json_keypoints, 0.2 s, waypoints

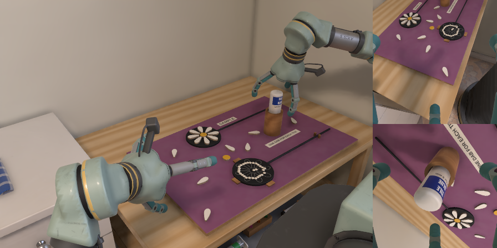R 519 -389 951, 29 -13 -95, -15 97 -18, 124, tips 0 -70 147, 61 35 147, -61 35 147. L 417 126 1015, 29 -83 -48, -78 -49 39, 142, tips 0 82 147, 71 -41 147, -71 -41 147. Base. Camera 12 445 1430, 64 -57 -52, -68 -73 -3
{"right": {"points": [483.8, -372.8, 1064.4, 530.0, -458.8, 963.9, 507.9, -318.6, 937.5], "thumb": [0.0, -69.9, 146.8], "index": [60.9, 35.2, 147.3], "middle": [-60.8, 35.2, 146.9]}, "left": {"points": [382.4, 225.6, 1073.1, 353.6, 86.2, 1046.7, 479.7, 166.3, 983.7], "thumb": [0.0, 82.0, 146.6], "index": [71.1, -41.0, 146.5], "middle": [-71.1, -41.1, 146.5]}, "base": [0.0, 0.0, 0.000]}

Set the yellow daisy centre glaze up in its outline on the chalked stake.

{"right": {"points": [476.5, -369.3, 1096.9, 521.5, -447.6, 995.0, 501.8, -322.8, 971.5], "thumb": [0.0, -63.9, 146.8], "index": [51.9, 30.2, 146.3], "middle": [-50.8, 29.2, 146.9]}, "left": {"points": [382.3, 225.8, 1073.1, 353.5, 86.3, 1046.8, 479.5, 166.4, 983.7]}}
